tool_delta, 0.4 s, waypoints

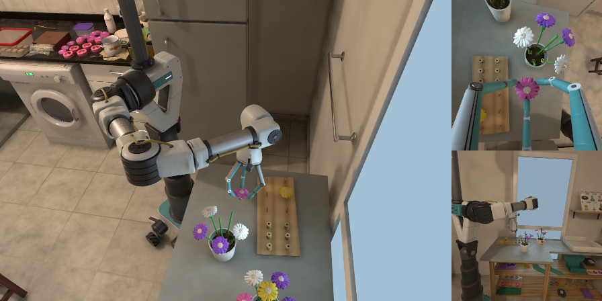R 13 904 644, -17 96 -23, -82 -1 57, 50, tips 0 -31 199, 27 16 199, -28 16 199. Base. Camera 1127, -4 73 68, 100 5 0

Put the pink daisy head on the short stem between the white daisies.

R527513507499504495485t500512497i484491496m516492496 B500500500
